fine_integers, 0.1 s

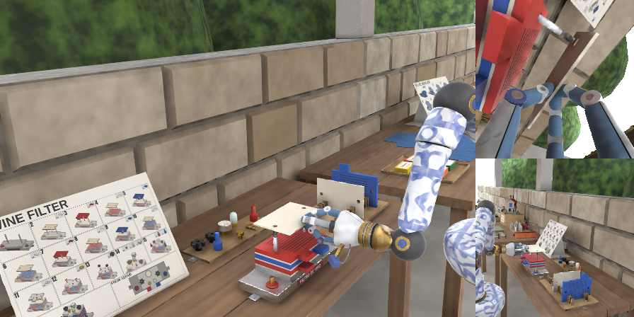R 466 401 156, 100 -1 -3, 3 1 100, 0, tips 0 -9 147, 5 5 146, -6 5 145. Base. Camera -88 1308 630, 62 -73 -28, -77 -64 -5
46579,40097,15567,12270,12318,11846,18,0,-928,14704,520,482,14601,-624,485,14503,0,0,0

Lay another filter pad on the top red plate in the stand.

46569,40097,14895,12294,12339,11836,674,100,975,13599,-889,-1004,13397,778,-806,13405,1,7,-2
